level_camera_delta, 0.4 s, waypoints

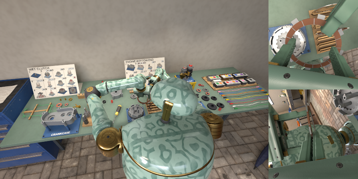R 97 651 695, -55 35 -76, 21 94 28, 2. L 69 658 655, 21 94 28, 96 -13 -26, 69. Base. Camera 865, 0 67 75, 100 1 0

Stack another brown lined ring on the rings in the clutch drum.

R500500500500500500515 L500500500500500500518
